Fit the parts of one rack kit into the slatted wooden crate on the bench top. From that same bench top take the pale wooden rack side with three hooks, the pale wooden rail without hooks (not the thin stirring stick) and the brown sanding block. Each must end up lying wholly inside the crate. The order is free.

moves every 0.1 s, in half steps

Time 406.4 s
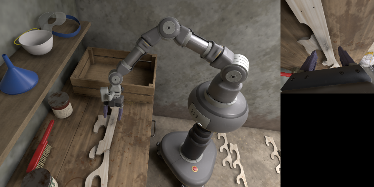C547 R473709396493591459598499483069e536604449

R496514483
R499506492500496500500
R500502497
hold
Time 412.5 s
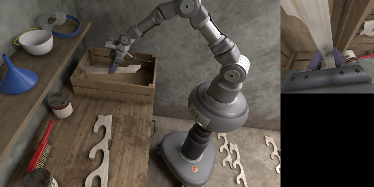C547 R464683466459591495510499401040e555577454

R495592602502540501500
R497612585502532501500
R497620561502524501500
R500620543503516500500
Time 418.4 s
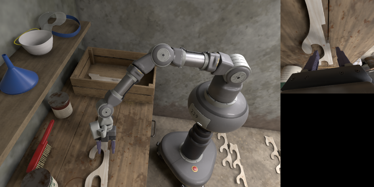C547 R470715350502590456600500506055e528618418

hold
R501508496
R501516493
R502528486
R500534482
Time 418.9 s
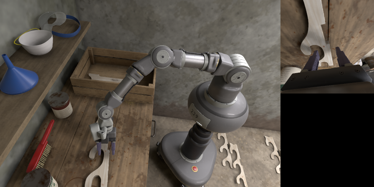C547 R470717348502590456600500506055e528620417

R502532483
R501524487
hold
R500506497
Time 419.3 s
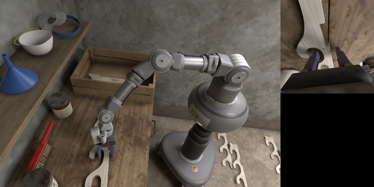C547 R470721347502590456600500506055e527624415

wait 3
R500498500500500500460
R500498500500500500460
R500498500500500500460
hold
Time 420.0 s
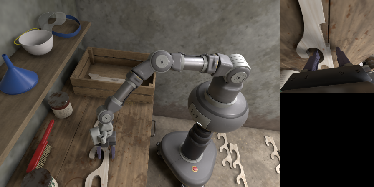C547 R470721346502590456600500506055e527624415

hold
R503500500500500500461
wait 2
R500498500
R500492500
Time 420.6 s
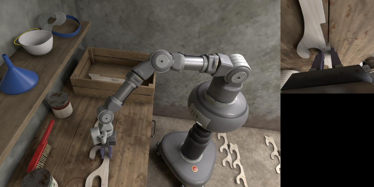C547 R470721346502590456600500506025e527624415

R500480500
R500460503500502500500
R499438507
R498412520500508500500
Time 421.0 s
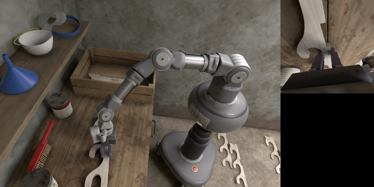C547 R470718346502590456600500505025e527621416

R497394537500512500500
R497384558500520500500
R498384575500524500500
R497390588501528498500e538400568
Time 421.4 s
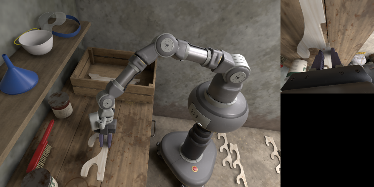C547 R470701353498590456600500496025e531606422

R496396598501530498500
R495402600501532498500
R495410597500532500500
R497426580500526500500
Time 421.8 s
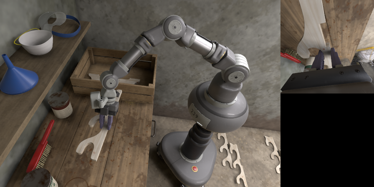C547 R469687366492590456598500482025e537592432

R498446560503520500500
R498468536
hold
R499494507500502500500
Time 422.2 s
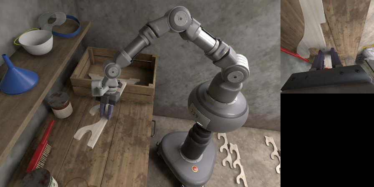C547 R468679376487590458596500471025e541586436

R500498503
hold
hold
R501498511502504501500
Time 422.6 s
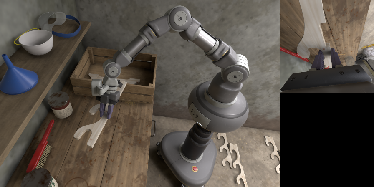C547 R468679376487590458596500471025e542586436

R500498524502508501500
R498498551502516501500
R495498578500526500500
R493498608501534498500
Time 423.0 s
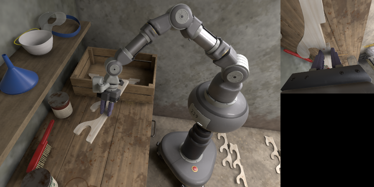C547 R468679382484590459593501464025e543584439

R494498628501542498500
R494498641501546498500
R494498646502548501500
R494498649500548500500
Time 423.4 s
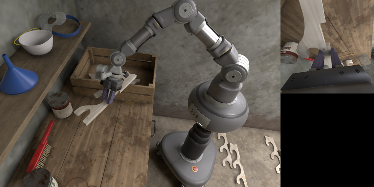C547 R467679399477590463585500447025e549580446

R493498651502548501500
R493498651501550498500
R493498651501550498500
R496498651501550498500
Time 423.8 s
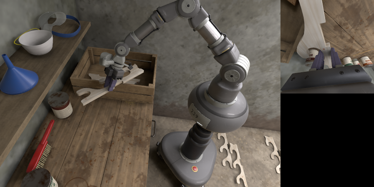C547 R465679425467590471565500424025e554578453

R496498651503548500500
R496498651503548500500
R496498651502550501500
R494498652502550501500
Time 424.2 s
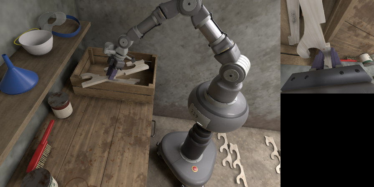C547 R464679448461590481543500410025e557577457

R497500652502550501500
R497508652503548500500
R497518649501548498500
R497540643501546498500
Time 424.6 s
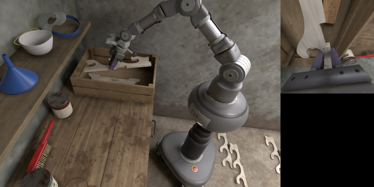C547 R463680471457590492519500402025e557579461

R497562633500544500500
R499588616502538501500
R499608598502532501500
R500620572503524500500
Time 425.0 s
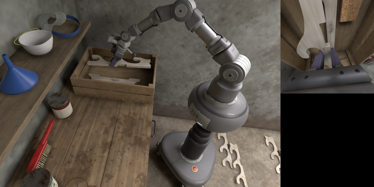C547 R463691490456590501497499400025e553589466

R500622551503518500500
R502612528
R502598513
R500582503
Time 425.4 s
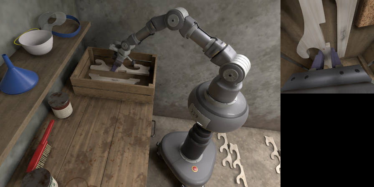C547 R463709497456590505489500401025e549601470

R501566498
R501548498
R501530498
R501516498
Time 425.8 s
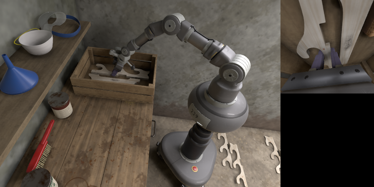C547 R463717497456590505489500401025e547608471

hold
R500502500500500500500
hold
hold
hold
R500498500
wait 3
R500500500500500500519
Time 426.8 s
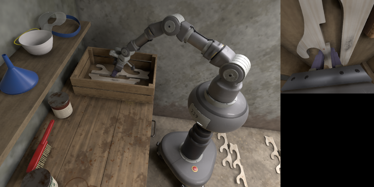C547 R463718497456590505489500401025e547608471

hold
hold
hold
hold
R501492498
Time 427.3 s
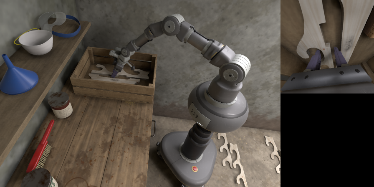C547 R463718497456590505489500401044e547608471

R501480498
R505454497
R512426495
R529400485
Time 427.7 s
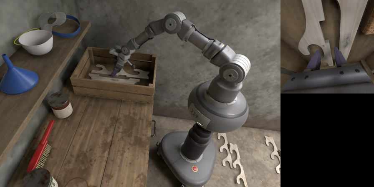C547 R463715496456590505489500401044e548604470

R547382477
R566376467
R578376460
R579384458498500499500
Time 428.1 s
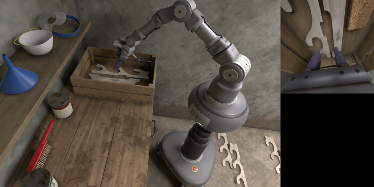C547 R471695492456590505489501401044e556586467

R577394461
R562414469
R544438477
R525462487
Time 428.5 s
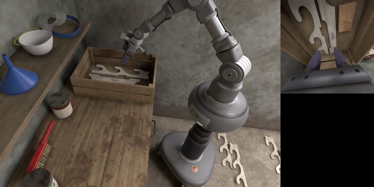C547 R482681487456590505489500401044e566571462

hold
hold
R501498498
hold
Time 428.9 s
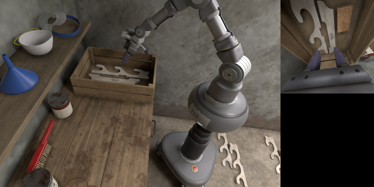C547 R483678487456590505489500401044e568569461

hold
hold
hold
hold
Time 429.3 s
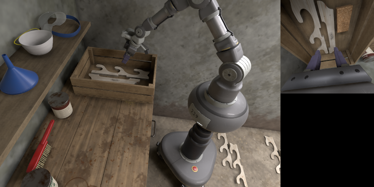C547 R483678486456590505489500401044e568569461

hold
hold
hold
hold
